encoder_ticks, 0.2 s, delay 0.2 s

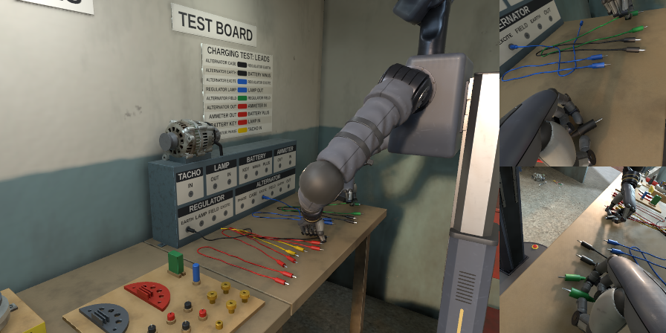R joints 35 59 -73 94 105 -60 -74, 327 -248 25, -28 -2 -96, -7 100 0, 1, tips 18 35 106, 19 57 107, 7 45 63, -10 42 56, -22 41 51. L joints 23 52 -75 109 44 -26 20, 319 104 -2, -22 -23 -95, -72 70 0, 10, tips 17 -29 106, 18 -65 108, 6 -44 74, -10 -40 66, -22 -39 59. Torso joints 811. Base. Camera -129 1115 496, 59 -78 -21, -80 -60 0
2447,2724,1221,3118,3244,1365,1209,1,18,35,106,19,57,107,7,45,63,-10,42,56,-22,41,51,2309,2644,1189,3291,2553,1748,2272,10,17,-29,106,18,-65,108,6,-44,74,-10,-40,66,-22,-39,59,811,0,0,2048

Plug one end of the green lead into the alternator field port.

2445,2722,1220,3114,3244,1366,1207,0,19,47,99,21,46,101,7,45,63,-11,42,56,-21,41,51,2342,2667,1172,3318,2566,1741,2287,8,17,-31,107,18,-63,108,6,-44,75,-10,-40,67,-21,-39,59,813,0,0,2048
